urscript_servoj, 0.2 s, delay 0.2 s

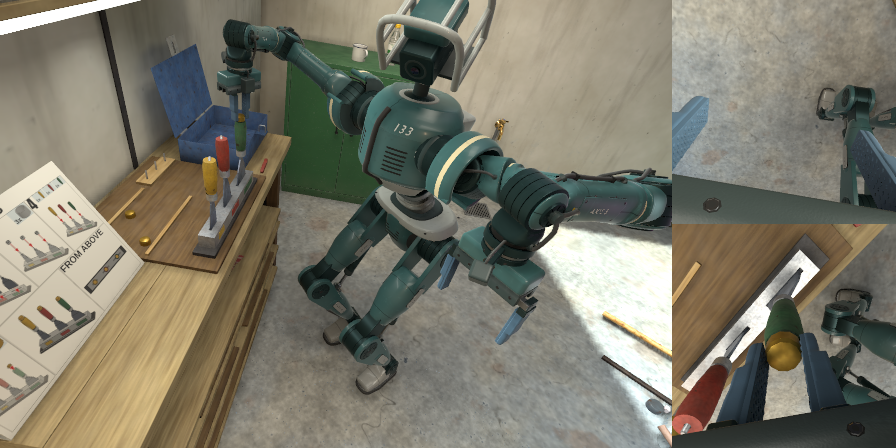R joints 139 70 -116 114 -68 102 117, 364 -332 1036, 0 -1 -100, -96 -27 0, 26. L joints 26 112 -11 108 114 -99 13, 310 471 1044, 0 0 -100, 0 -100 0, 110. Torso joints 312. Base. Camera 755 639 1481, -50 -61 -61, -82 55 13
servoj([2.4220, 1.2261, -2.0249, 1.9919, -1.1848, 1.7862, 2.0442]) # right
rq_move(195) # right
servoj([0.4523, 1.9604, -0.1938, 1.8832, 1.9963, -1.7216, 0.2185]) # left
rq_move(0) # left
set_torso([0.312])
set_base([0.000, 0.000, 0.0000])

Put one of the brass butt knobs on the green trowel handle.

servoj([2.4790, 1.2128, -2.0986, 1.9925, -1.1734, 1.7629, 2.7969]) # right
rq_move(252) # right
servoj([0.4479, 1.9602, -0.1883, 1.8812, 1.9969, -1.7231, 0.2186]) # left
set_torso([0.311])
set_base([0.000, 0.000, 0.0001])
